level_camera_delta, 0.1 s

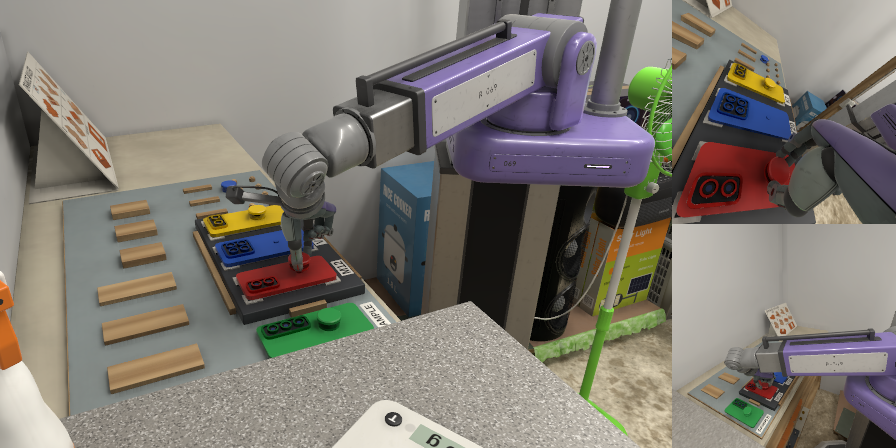R -58 454 781, 0 100 0, 9 0 100, 29, tips 15 26 122, 24 71 123, 6 70 123, -8 29 64, -17 31 56. Base. Camera 526, 0 45 89, 100 0 0

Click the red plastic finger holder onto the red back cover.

R499502500500500499485t500508498i500496499m500495498r500500499l500500501 B500500500
